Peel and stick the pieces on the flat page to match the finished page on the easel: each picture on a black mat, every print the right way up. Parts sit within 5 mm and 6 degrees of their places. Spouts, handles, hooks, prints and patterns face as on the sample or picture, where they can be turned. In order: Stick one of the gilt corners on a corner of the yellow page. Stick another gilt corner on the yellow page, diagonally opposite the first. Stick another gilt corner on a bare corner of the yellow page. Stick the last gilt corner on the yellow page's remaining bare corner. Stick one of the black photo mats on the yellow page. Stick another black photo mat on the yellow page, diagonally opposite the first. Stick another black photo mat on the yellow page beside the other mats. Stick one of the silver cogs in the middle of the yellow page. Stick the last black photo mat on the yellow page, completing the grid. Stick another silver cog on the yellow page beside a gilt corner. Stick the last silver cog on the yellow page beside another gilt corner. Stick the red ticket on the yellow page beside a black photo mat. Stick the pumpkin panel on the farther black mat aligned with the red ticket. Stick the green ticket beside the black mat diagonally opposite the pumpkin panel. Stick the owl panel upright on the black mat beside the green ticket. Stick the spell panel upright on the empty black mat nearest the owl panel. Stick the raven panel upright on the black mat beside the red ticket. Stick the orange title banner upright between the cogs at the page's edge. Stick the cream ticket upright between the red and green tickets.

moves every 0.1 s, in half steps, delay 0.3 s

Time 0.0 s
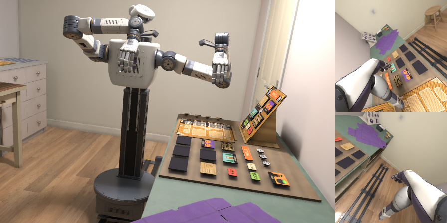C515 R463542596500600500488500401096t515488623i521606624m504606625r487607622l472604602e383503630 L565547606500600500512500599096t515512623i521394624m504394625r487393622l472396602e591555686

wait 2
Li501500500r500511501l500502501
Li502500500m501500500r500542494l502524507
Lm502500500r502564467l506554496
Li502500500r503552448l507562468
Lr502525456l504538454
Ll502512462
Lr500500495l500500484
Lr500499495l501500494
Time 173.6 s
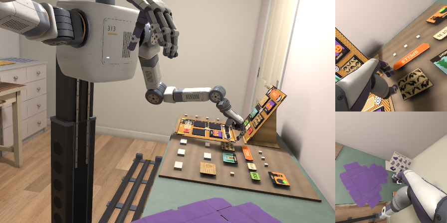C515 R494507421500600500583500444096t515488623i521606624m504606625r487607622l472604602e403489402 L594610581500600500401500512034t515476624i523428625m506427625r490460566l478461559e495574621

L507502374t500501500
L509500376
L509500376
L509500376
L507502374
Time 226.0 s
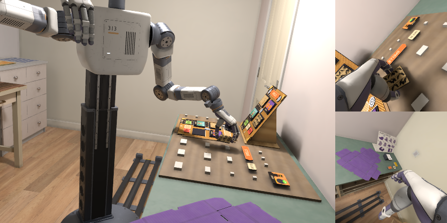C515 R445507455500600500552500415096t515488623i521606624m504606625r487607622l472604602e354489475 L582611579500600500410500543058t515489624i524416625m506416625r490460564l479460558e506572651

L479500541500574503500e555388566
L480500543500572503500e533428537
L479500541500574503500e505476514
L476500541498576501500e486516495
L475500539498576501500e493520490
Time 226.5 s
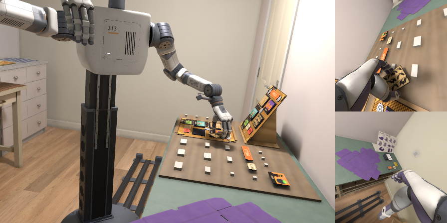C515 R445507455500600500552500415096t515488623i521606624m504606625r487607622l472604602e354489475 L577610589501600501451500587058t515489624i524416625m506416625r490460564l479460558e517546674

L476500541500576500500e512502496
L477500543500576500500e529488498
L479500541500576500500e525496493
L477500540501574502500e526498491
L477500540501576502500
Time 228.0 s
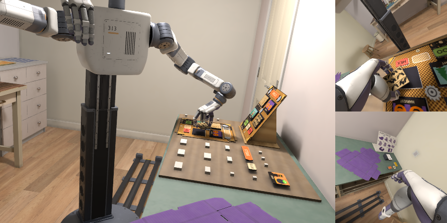C515 R445507455500600500552500415096t515488623i521606624m504606625r487607622l472604602e354489475 L560610619500600500598500520058t515489624i524416625m506416625r490460564l479460558e531537674

L494530509503518500500
L498528504
L500522500
L500512500
hold
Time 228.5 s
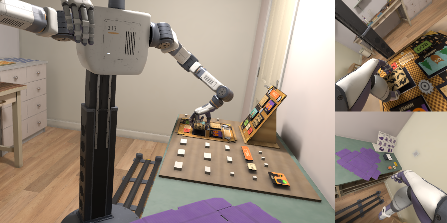C515 R445507455500600500552500415096t515488623i521606624m504606625r487607622l472604602e354489475 L557615625500600501599500488058t515489624i524416625m506416625r490460564l479460558e535534673

hold
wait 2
L500504500497500500500
L500506500497502500500
Lt500499500
L502502499t500501500i500499500m500499500
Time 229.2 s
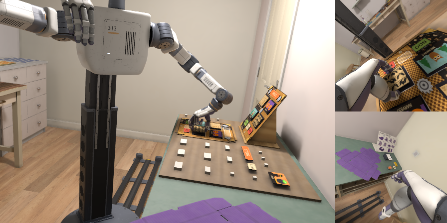C515 R445507455500600500552500415096t515488623i521606624m504606625r487607622l472604602e354489475 L557618625500600501599500487058t515489624i524416625m506416625r490460564l479460558e535535672

Lt500503500i500497500m500497500
hold
hold
L500498500r500500501l500500501
L500494500t500501500
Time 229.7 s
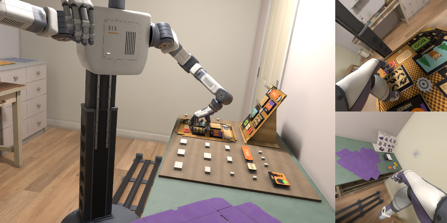C515 R445507455500600500552500415096t515488623i521606624m504606625r487607622l472604602e354489475 L557619625500600500599500486062t515491624i524415625m506415625r490460564l479460558e535535672

L497488500
L488486501500500503500r500500501l500501501
L474488502501500504500
L461494502501500504500
L456500501501500504500
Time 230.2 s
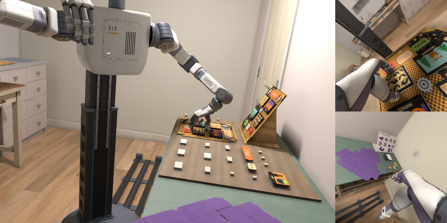C515 R445507455500600500552500415096t515488623i521606624m504606625r487607622l472604602e354489475 L557617624500600500599500486064t515493624i524414625m506414625r490460565l479460559e535535673

L458504501501500504500
L468508501501500504500
L483512500
L493516500500500503500
hold
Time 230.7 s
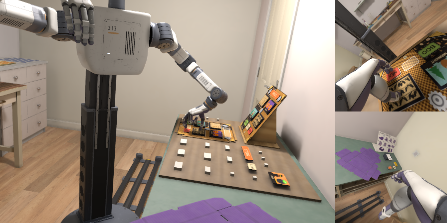C515 R445507455500600500552500415096t515488623i521606624m504606625r487607622l472604602e354489475 L548616625497600500599503486064t515493624i524414625m506414625r490460566l479461559e531534675

hold
L501510502
Lt499498501
hold
L503506500
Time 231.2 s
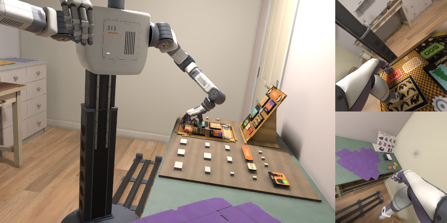C515 R445507454500600500552500415096t515488623i521606624m504606625r487607622l472604602e354489475 L546617625497600500599503486066t516494624i524414625m506414625r490460566l479461559e530535675

L504500499500500503500
L510490493t499489500i500512500m500512500
L517476482500500500500
L530466467t500491500i500506500m500505500
L541466454500500497500t500497500i500503500m500503500
L554476439499500496500i500502500m500502500
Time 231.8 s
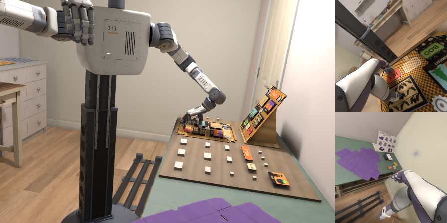C515 R445507455500600500552500415096t515488623i521606624m504606625r487607622l472604602e354489475 L547617625496600500599504486060t515491625i524416625m506416626r490460566l479461559e530535675

L566486428t501491498i499507499m500508498r500500498l500499499
L577494416t501495499i500503500m500503499r500499500l501500500
L582498410499498498500t500501500i500499500m500499500r500500501
L581500408t500504501r500500501l500500501
L579500412e569508412
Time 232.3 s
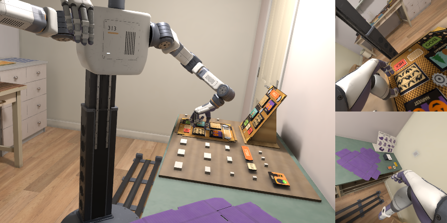C515 R445507455500600500552500415096t515488623i521606624m504606625r487607622l472604602e354489475 L557610613499600500599501486040t515481625i523426625m506426625r490460566l479461559e541536668

L580498414499500498500e557518409
L584498412
L581500408499500498500
L583500404e538524381
L581498408e541504379
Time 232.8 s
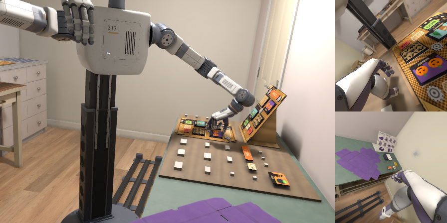C515 R445507455500600500552500415096t515488623i521606624m504606625r487607622l472604602e354488475 L577610591499600500599501487041t515481625i523426625m506426625r490460566l478461560e559538647

L576498415e532498380
L564500426
L552506440
L539512455
L525514471
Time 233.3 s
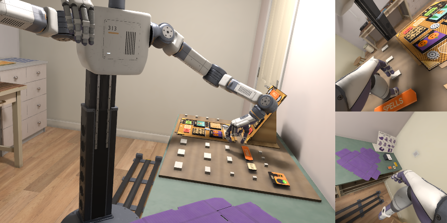C515 R445507455500600500552500415096t515488623i521606624m504606625r487607622l472604602e354489475 L596610570499600500599501487041t515481625i523425625m506426625r490460566l478461560e568544619

L515512484
hold
hold
hold
hold
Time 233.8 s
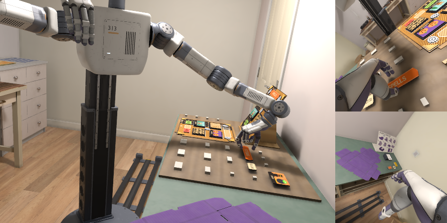C515 R445507454500600500552500415096t515488623i521606624m504606625r487607622l472604602e354489475 L605613560500600500599500487041t515481625i523425625m506426625r490460566l478461560e569544600

hold
hold
hold
L502510499
L502518499501498502500t500497500
L500524497t500498500i500502500m500502500
